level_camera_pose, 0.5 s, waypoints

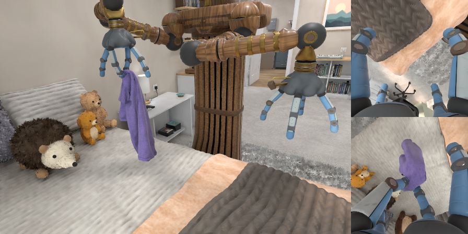R -232 146 892, 0 100 0, -36 0 -93, 1, tips 0 -8 180, 116 0 177, 4 12 180, -115 0 177. L 408 319 675, 0 100 0, -81 0 59, 195, tips 0 110 179, 110 0 179, 0 -110 179, -110 0 179. Base. Camera 618, -3 37 93, 100 7 0
R442536473500600500464500407001t500500500i500500500m500500500r500500500 L602580419500600500419500559195t500500500i500500500m500500500r500500500 B500500500

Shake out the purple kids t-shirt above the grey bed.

R442537472500600500454500411000t500533475m496455463
